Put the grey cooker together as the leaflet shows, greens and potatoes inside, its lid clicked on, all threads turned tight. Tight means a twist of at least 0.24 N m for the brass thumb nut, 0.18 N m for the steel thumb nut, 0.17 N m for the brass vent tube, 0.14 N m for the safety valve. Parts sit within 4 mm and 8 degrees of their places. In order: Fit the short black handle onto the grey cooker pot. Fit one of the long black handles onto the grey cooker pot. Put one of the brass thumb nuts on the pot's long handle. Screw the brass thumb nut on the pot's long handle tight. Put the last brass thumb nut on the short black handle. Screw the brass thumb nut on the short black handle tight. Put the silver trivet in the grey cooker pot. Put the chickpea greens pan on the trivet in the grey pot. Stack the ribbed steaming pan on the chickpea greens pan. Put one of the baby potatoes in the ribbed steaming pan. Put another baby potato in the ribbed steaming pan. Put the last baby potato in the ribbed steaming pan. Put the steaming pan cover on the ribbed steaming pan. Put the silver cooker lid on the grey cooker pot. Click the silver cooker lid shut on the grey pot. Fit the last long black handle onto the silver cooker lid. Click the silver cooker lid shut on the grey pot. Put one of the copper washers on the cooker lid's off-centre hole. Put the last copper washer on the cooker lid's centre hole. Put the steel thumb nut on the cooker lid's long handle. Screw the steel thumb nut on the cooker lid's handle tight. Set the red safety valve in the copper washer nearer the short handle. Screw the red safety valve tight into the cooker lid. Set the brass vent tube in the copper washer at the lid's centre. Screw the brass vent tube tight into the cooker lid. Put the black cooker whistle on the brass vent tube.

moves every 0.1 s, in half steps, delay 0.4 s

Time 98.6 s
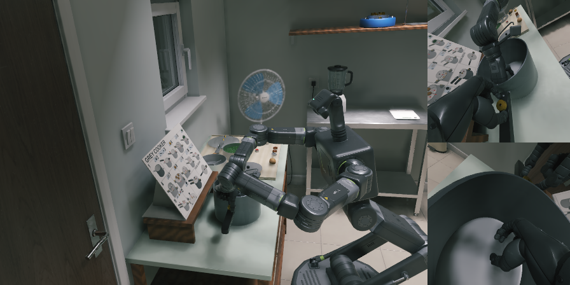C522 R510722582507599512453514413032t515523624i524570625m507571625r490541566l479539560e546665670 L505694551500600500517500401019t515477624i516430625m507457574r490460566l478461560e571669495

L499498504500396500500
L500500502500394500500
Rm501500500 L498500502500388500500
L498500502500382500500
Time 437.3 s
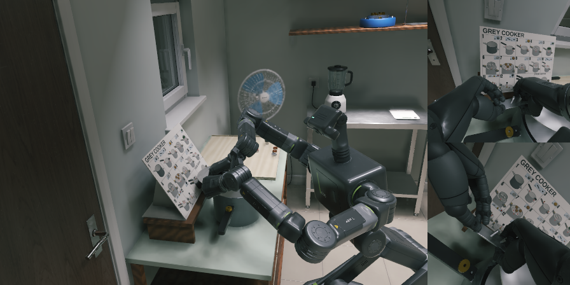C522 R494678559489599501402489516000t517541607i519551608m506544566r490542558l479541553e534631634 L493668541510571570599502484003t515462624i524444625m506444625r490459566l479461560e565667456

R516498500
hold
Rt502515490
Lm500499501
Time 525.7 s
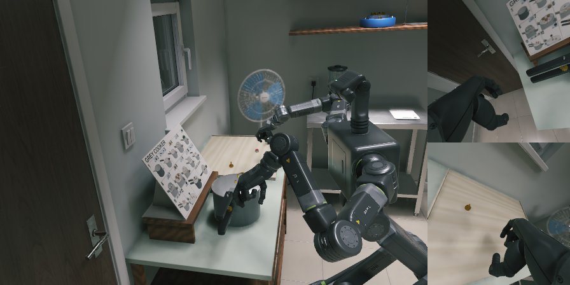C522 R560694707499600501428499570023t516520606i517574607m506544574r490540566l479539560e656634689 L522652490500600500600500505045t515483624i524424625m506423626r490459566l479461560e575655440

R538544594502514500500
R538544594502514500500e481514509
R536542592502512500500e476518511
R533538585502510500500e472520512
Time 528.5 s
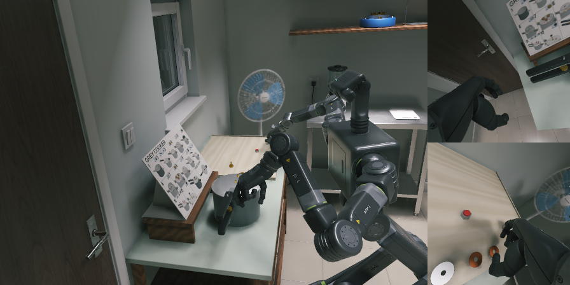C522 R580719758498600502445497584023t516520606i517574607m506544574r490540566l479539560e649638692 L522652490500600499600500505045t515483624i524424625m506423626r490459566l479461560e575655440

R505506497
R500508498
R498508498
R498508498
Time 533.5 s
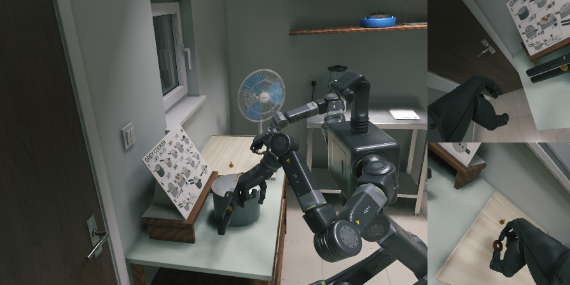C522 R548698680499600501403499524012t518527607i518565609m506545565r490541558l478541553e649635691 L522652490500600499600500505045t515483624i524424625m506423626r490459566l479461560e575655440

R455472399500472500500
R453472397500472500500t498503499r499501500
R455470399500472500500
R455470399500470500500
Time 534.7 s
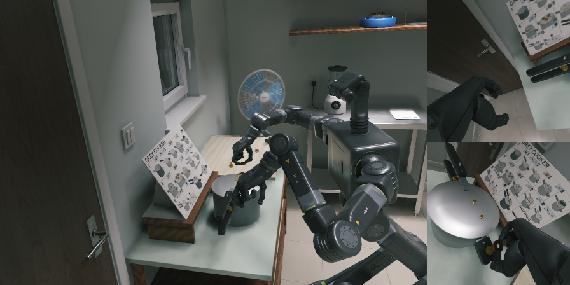C522 R521681618500600499407499464013t516527608i518564609m506545565r490542558l478541553e595647689 L521652490501600499600500505045t515483624i524424625m506423626r490459566l479461560e575656440

R499522492500498502500
hold
Rt501503497
hold
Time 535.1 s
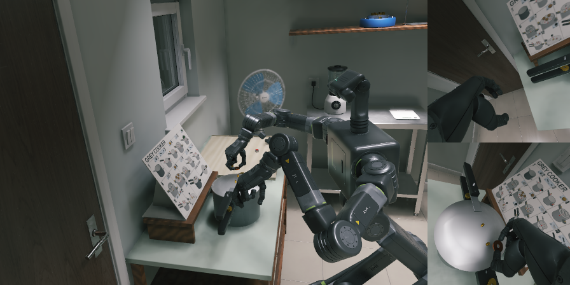C522 R514680602500600500413500450013t516527608i518564609m506545565r490542558l478541553e578647679 L521652490501600500600499505045t515483624i524424625m506423626r490459566l479461560e575655440

R502498500
hold
hold
R506498503
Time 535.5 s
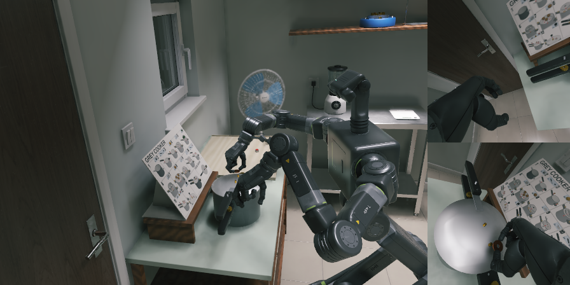C522 R514682602499600500414499450013t517527607i518565609m506545565r490542558l478541553e577649679 L521652490500600500600500505045t515483624i524424625m506423626r490459566l479461560e575655440

hold
hold
hold
hold
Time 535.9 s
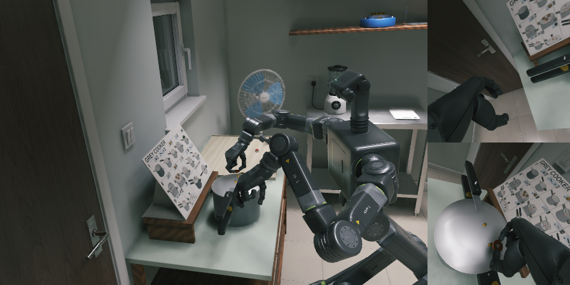C522 R514682602499600500414499450012t518527607i518565609m506545565r490542558l478541553e577649679 L521652490501600500600499505045t515483624i524424625m506423626r490459566l479461560e575655440

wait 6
R502498498
R505500495
R505502491
R506502489
R505502491498500502500
R507502491
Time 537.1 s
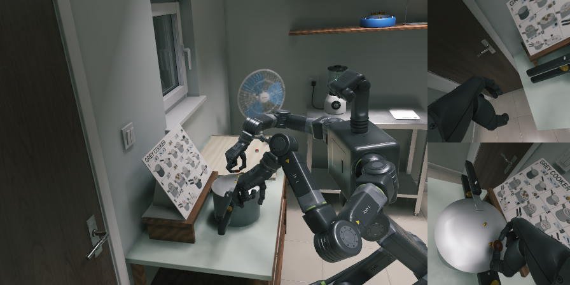C522 R514682602499600500414499450012t518527607i518565609m506545565r490542558l478541553e578649679 L521652490501600500600499505045t515483624i524424625m506423626r490459566l479461560e575655440

R505504493
R503506496
R502508500t498503498
R502508500
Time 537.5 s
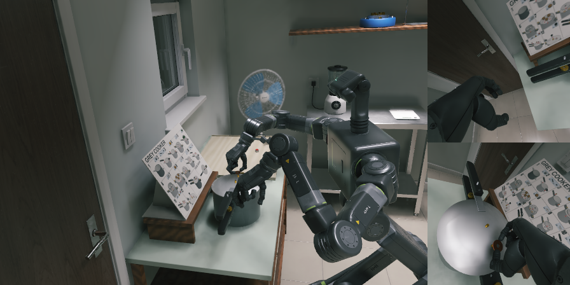C522 R514683600499600499414499450012t518527607i518565609m506545565r490542558l478541553e577649679 L521652490501600500600499505045t515483624i524424625m506423626r490459566l479461560e575655440

R502510500
R502510500
R502508500
R502506500
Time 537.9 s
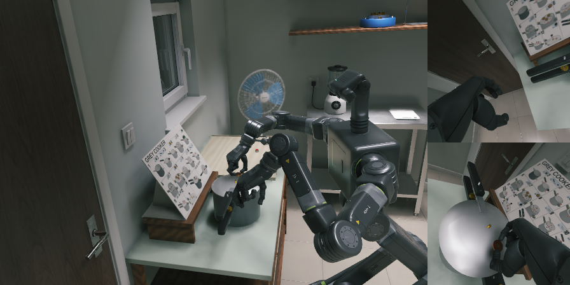C522 R515684599498600499414498450012t517527607i518565609m506545565r490542558l478541553e577650679 L521652490501600500600499505045t515483624i524424625m506423626r490459566l479461560e575655440

R502506500
hold
hold
hold
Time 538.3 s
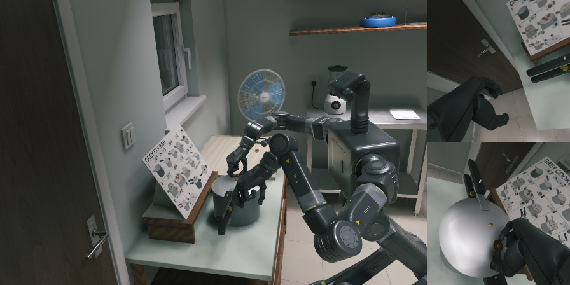C522 R515687599499600499414498450012t516527607i518565609m506545565r490542558l478541553e577651679 L521652490501600500600499505045t515483624i524424625m506423626r490459566l479461560e575655440

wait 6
Rt500501499i500497498
Rt499500500i500499500
Rt500499500i500501500
Rt500498500i500502500
Rt500497500i500503500
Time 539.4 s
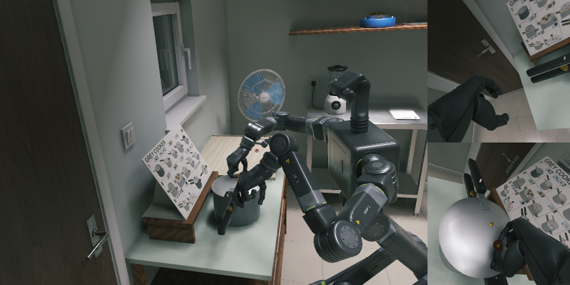C522 R515687599498600499414498450012t516527607i518565609m506545565r490542558l478541553e577651679 L521652490501600500600499505045t515483624i524424625m506423626r490459566l479461560e575655440

Rt500496500i500504500
Rt500492501i499510500m500499504r500499502l500499502
Rt500492501i499510500m500500506r501498504l500499504
Rt500494499i499508499m500500506r501497504l500500503
Rt500496499i499502499m500500505r500498503l500500503
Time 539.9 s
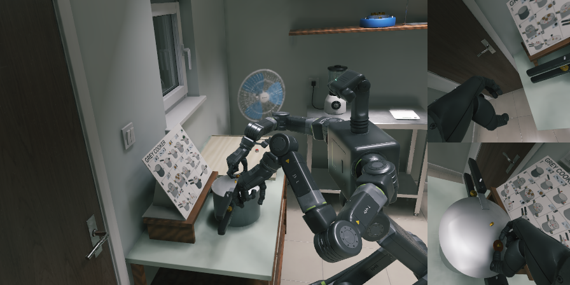C522 R515688599498600499414498450016t516525607i518567608m506545565r490542558l478541553e577651679 L521652490501600500600499505045t515483624i524424625m506423626r490459566l479461560e575655440

R504488501t500502499i500498499m500499504r500500505l501499504
R504470503t500506499i500494499m500499500r500501502l501499501
R510460517500504502500m500500497r500501498l501500498
R522462547500514500500m500500497r500500497
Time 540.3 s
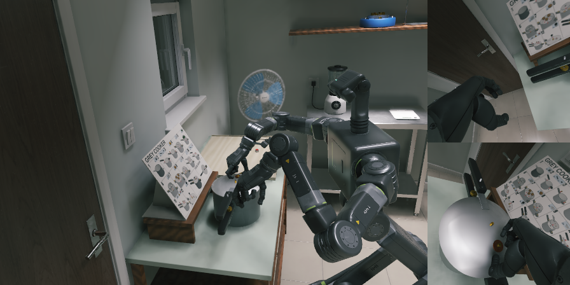C522 R515688599499600499414498450028t516517607i517577608m506544571r490539562l478540556e577651679 L521652490501600500600499505045t515483624i524424625m506423626r490459566l479461560e575655440

R536478576500522500500t500498501i500500501m500500502r500500502l500499502
R542502592500528500500t500498501i499502501m500500504r500501503l500500502
R547522599500530500500i500502501r500501503l500500502
R547526599500530500500l500500501
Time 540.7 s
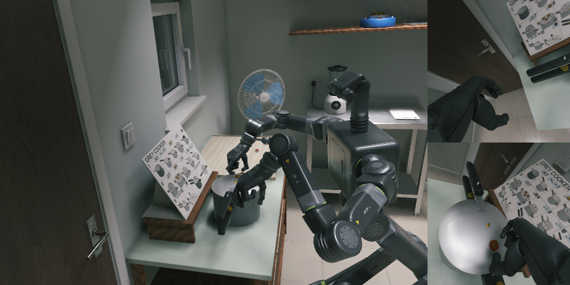C522 R516682601498600499413498452020t516522606i517572607m506543571r490540563l479540557e578650679 L521652490501600500600499505045t515483624i524424625m506423626r490459566l479461560e575655440

R547526601500530500500
R545526599502530500500
R545526599500530498500
R545526599500530498500
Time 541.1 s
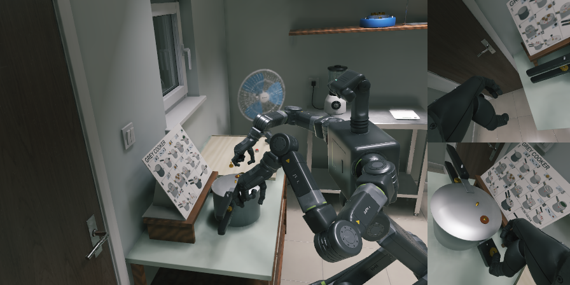C522 R524684620498600499405497470023t516521607i517573608m506543574r490541565l479539559e594648689 L521652490500600500600500505045t515483624i524424625m506423626r490459566l479461560e575655440

R545526599500530500500e598478503
R547528599502530500500
R545526599500530500500
R545528601500532500500
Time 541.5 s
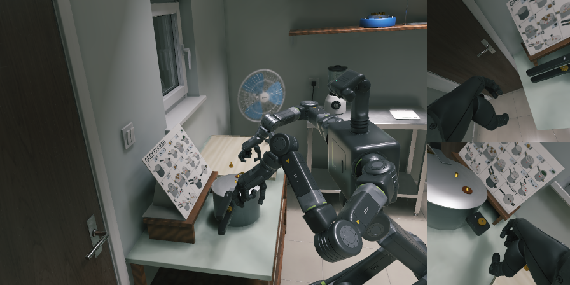C522 R533689641498600499400498491023t516521607i517573608m506543575r490541566l478539559e617644695 L521652490501600500600500505045t515483624i524424625m506423626r490459566l479461560e575655440

R545528601502532500500
R545526599502530500500e563484482
R545526599500530500500e555488483
R543526599500530500500e545490484
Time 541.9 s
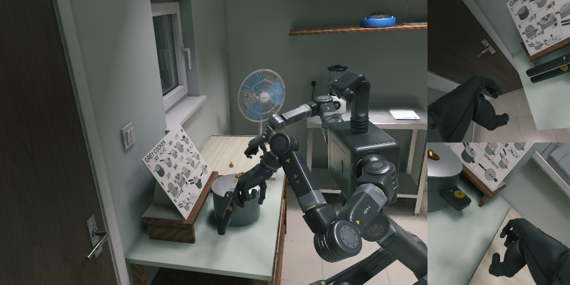C522 R543695662497600500401498513023t516521607i517573608m506543575r490541566l478539559e637639694 L522652490500600500600500505045t515483624i524424625m506423626r490459566l479461560e575655440

R543526601500530498500e536488487
R545528599500530498500
R543526599502532500500
R545526601502532500500
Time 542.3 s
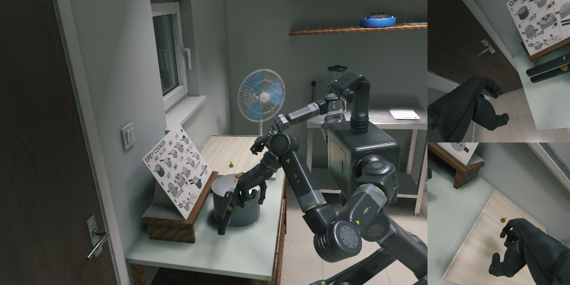C522 R552701683497600500406497534023t516521607i517573608m506543575r490541566l478539559e650635691 L522652490500600500600500505045t515483624i524424625m506423626r490459566l479461560e575656440

R543526599502530500500
R543526597500530500500e508506497
R545526599500530500500e502510500
R543524599502530500500e495510503
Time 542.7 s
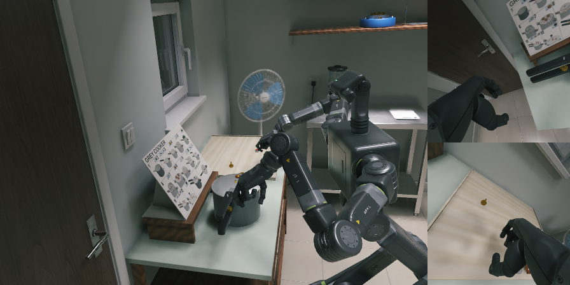C522 R561707704498600501416498554023t516521607i517573608m506543575r490541566l478539559e657633688 L522652490500600500600500505045t515483624i524424625m506423626r490459566l479461560e575655440

R543524597502530498500e491506505
R540524590502530498500e485510508
R534520577502524500500
R523512556502518500500
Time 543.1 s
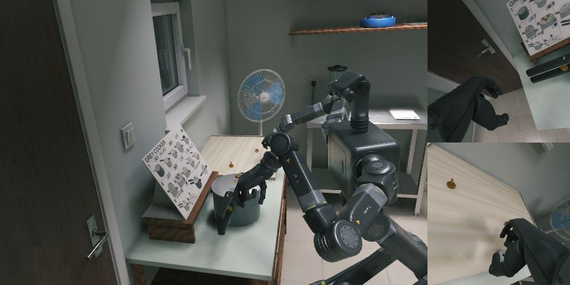C522 R570713725498600501429498571023t516521607i517573608m506543575r490541566l478539559e658634688 L522652490500600500600500505045t515483624i524424625m506423626r490459566l479461560e575655440

R514506532
R504500513500504500500
R502498502
hold
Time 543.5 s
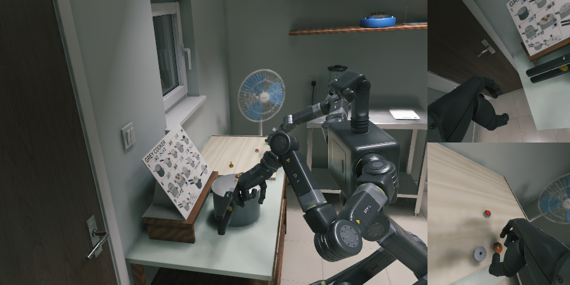C522 R578718743498600502444498583023t516521607i517573608m506544575r490541566l478539559e656635689 L522652490500600499600500505045t515483624i524424625m506423626r490459566l479461560e575655440

hold
hold
hold
hold
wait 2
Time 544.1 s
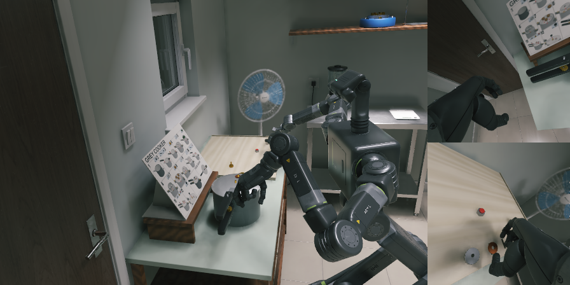C522 R579719746498600502446498584023t516521607i517573608m506544575r490541566l478539559e654635690 L522652490500600499600500505045t515483624i524424625m506423626r490459566l479461560e575655440

hold
R498498498
R497498495
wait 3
R498500498
R498504498
R498506498
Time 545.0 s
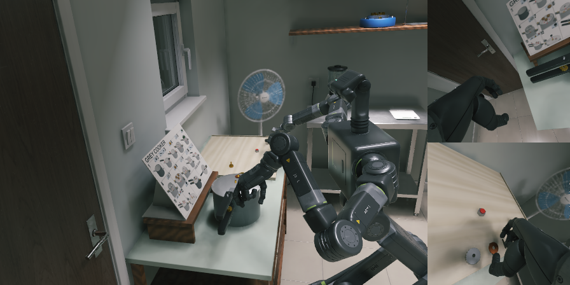C522 R579719745498600502446498584023t516521607i517573608m506543575r490541566l478539559e654635690 L522652490500600499600500505045t515483624i524424625m506423626r490459566l479461560e575655440

R498508498
R498508498
R498508498
R498508498
R498508498
